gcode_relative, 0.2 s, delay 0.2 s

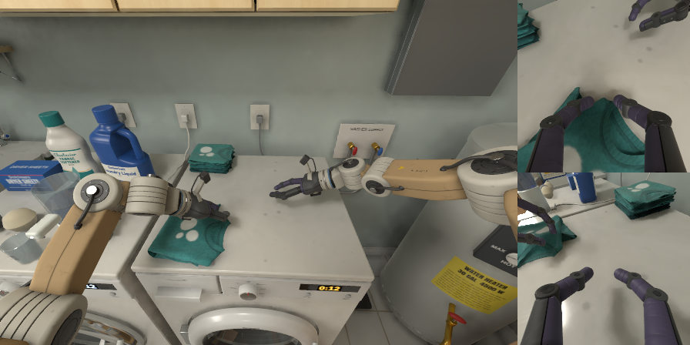R 605 -147 54, 38 79 -48, 84 -51 -18, 28, tips 0 -22 146, 0 22 147. L 546 33 52, 47 -50 -72, -73 -69 0, 26, tips 0 22 146, 0 -21 147. Base. Head -9 36. Camera 114 -14 491, 80 -12 -59, -15 -99 0

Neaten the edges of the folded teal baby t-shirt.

T1 G91 G1 X0.7 Y12.4 Z-0.8 A0.0 B-0.4 C0.9 S27.8
T2 G91 G1 X1.0 Y-0.7 Z-0.1 A0.1 B0.0 C-5.4 S26.0
